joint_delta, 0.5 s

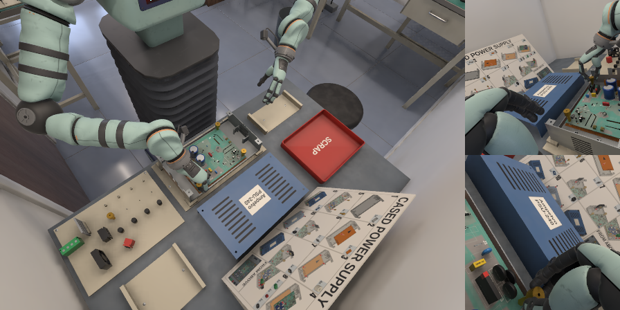R joints 25 46 -40 106 45 -70 56, 468 -210 47, 2 -2 -100, 97 25 1, 9, tips 13 28 104, 18 50 105, 3 49 106. L joints 56 74 -82 124 47 -14 66, 379 123 152, -12 -49 -86, -83 53 -19, 78, tips 12 6 104, 18 -84 105, 3 -85 106. Torso joints 323. Base. Camera 699 -352 731, -31 37 -88, 65 75 8

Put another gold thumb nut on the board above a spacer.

R502505497500508508487508t499495500i500505501m499506500 Lt500501500i500499500m500500499 B500500500
